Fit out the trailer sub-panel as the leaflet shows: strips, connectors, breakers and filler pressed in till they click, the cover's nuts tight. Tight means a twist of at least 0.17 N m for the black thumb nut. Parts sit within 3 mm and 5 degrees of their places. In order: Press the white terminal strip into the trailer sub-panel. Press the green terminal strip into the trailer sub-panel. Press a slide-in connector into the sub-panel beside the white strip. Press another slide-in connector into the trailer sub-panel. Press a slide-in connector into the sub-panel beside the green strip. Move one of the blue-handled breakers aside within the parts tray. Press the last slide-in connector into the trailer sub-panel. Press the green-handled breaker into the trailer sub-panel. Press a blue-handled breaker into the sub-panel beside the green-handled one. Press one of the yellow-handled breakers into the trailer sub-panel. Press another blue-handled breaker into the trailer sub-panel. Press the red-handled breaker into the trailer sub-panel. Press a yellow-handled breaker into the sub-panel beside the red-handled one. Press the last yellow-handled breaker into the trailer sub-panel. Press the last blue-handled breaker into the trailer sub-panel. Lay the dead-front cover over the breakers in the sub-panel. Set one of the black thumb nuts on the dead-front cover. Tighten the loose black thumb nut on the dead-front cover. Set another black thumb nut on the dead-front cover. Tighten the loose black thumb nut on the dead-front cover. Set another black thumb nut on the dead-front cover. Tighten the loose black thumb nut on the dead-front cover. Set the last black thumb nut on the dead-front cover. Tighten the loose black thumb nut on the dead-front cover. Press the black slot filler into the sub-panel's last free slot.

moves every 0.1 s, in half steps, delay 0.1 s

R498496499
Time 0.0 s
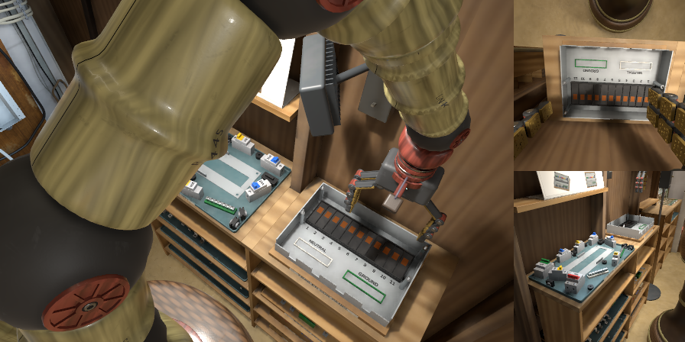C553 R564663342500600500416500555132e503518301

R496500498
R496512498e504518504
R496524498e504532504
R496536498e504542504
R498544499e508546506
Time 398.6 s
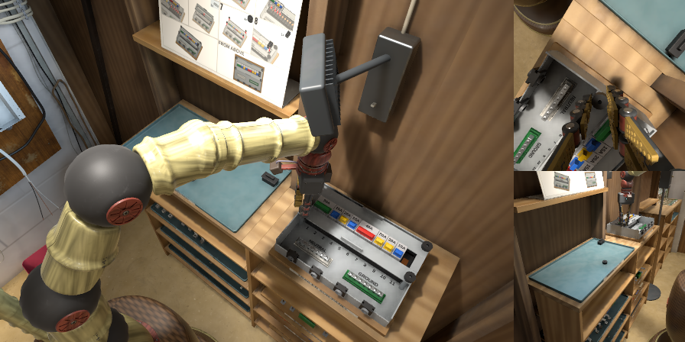C553 R529705377498600500512500599023e450600319

hold
hold
R500496500501494498510
R500496500501488498506
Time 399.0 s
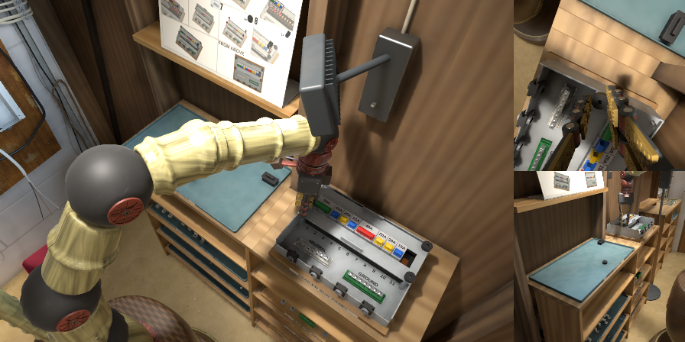C553 R529705377498600500516500599023e450600319

R500496500500474500500
R500496500500456500500
R498498499500430500500
R497498496502408501500
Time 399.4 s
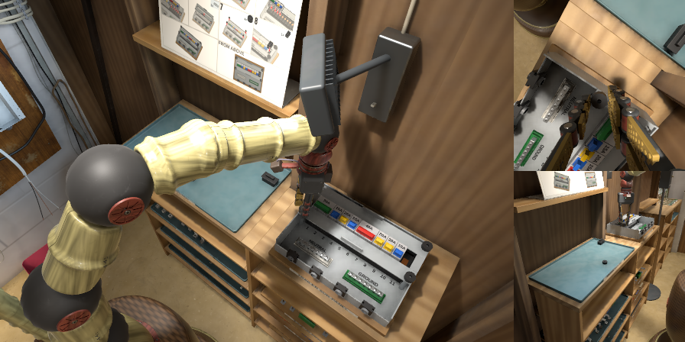C553 R529705377498600500497500600030e450600320

R497496496502400501500
R498496499503398499500
R498496499503398499500
R498496499500398500500
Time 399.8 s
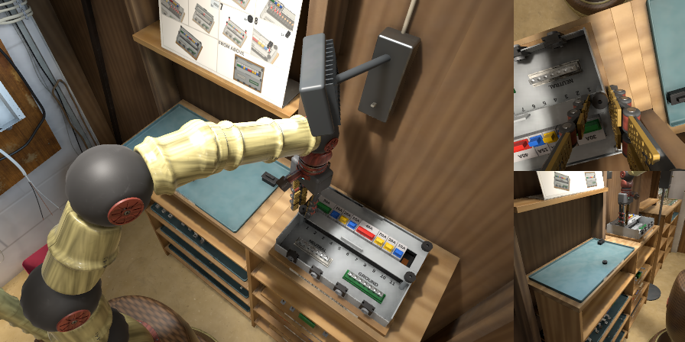C553 R529705377498600500425499566029e450600319

R498498499500398500500
R498498499502398501500
R498496499502398501500
R498496499502398501500
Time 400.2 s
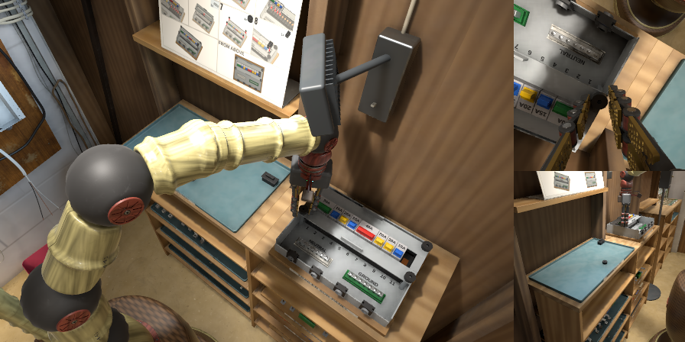C553 R529705377498600500400498506029e450600319

R498498499503398499500
R499498497503398499500
R499496497500398500500
R498496499500398500500
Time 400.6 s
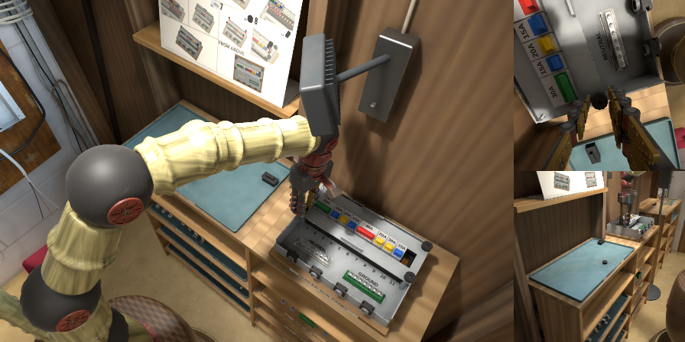C553 R529705377498600500424499434029e450600319

R497496501502398501500
R498496499502398501500
R499496497503398499500
R498496499503406499500
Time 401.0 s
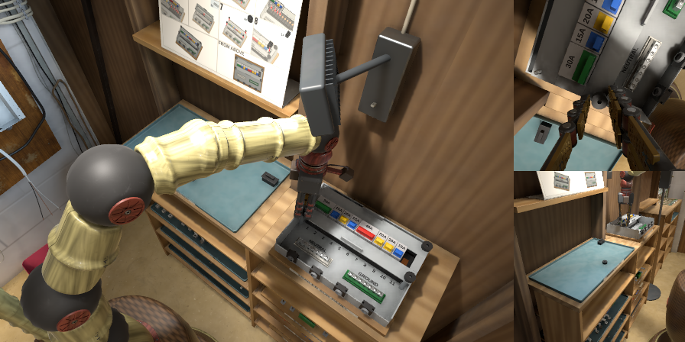C553 R529705377498600500501500400029e450600319

R498496499500442500500
R498496499500480500500
R498498499
hold
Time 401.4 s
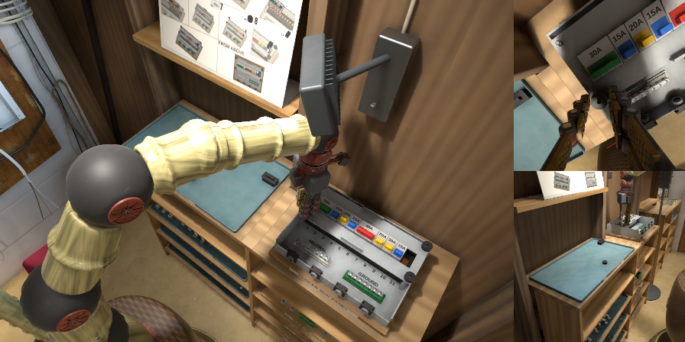C553 R529705377498600500536500407029e450600319

R498496499500500500489
R498496499500504500500
R498498499500510500500
R498498499500524500500
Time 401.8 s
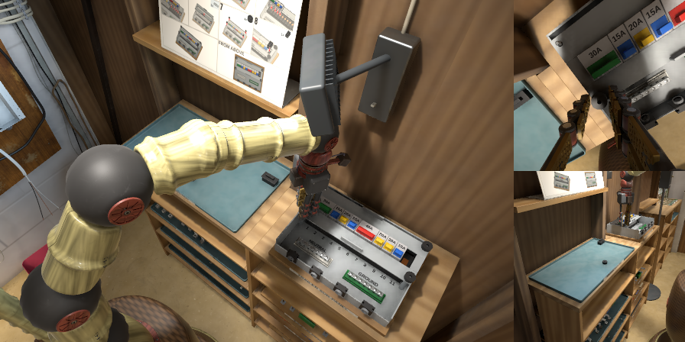C553 R529705377498600500533500405026e450600319

R498496499500542500500
R499496497498570499500
R499496497498590499500
R499496497498600499494
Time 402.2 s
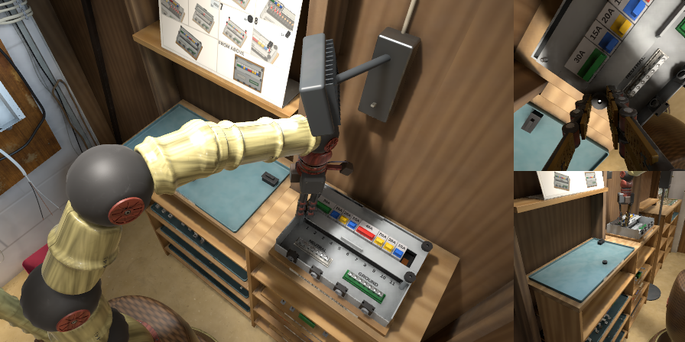C553 R529705377498600500485500401023e450600319

R499496497498602499500
R499496497498602499500
R498496499498602499500
R498496499498602499500
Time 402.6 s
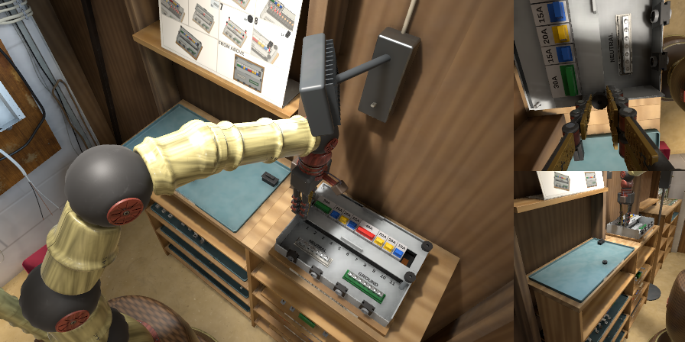C553 R529705377498600500420499440023e450600319

R498496499497602501500
R498496499497602501500
R498496499498602499500
R498496499500602500500
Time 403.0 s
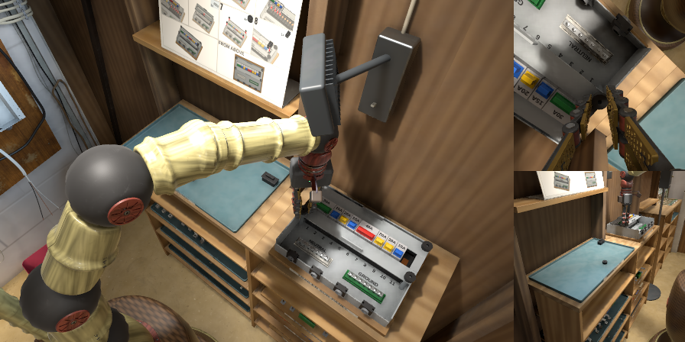C553 R529705377498600500400498502023e450600319

R498496499500602500500
R498496499498602499500
R498496499498602499500
R498496499498602499500
